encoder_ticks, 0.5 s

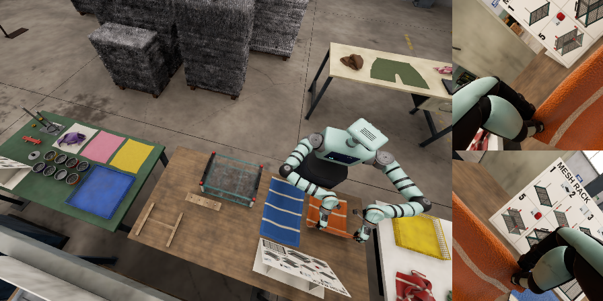R joints 88 49 -61 102 75 -98 101, 619 -90 930, 13 0 -99, 99 1 13, 2, tips 13 26 105, 19 40 105, 7 41 106. L joints 94 58 -71 105 76 -88 100, 619 127 931, 13 0 -99, -99 0 -13, 1, tips 14 -28 105, 18 -41 105, 4 -42 106. Torso joints 160. Base. Camera 1001 -597 2125, -51 -15 -85, -31 95 2
3050,2602,1357,3210,2902,929,3193,2,13,26,105,19,40,105,7,41,106,3117,2704,1244,3243,2918,1046,3190,1,14,-28,105,18,-41,105,4,-42,106,160,0,0,2048

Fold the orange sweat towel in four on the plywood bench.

3058,2614,1348,3229,2908,929,3211,0,15,49,96,16,27,98,4,33,101,3118,2714,1244,3264,2919,1039,3204,0,15,-50,96,16,-27,98,4,-34,101,161,0,0,2048
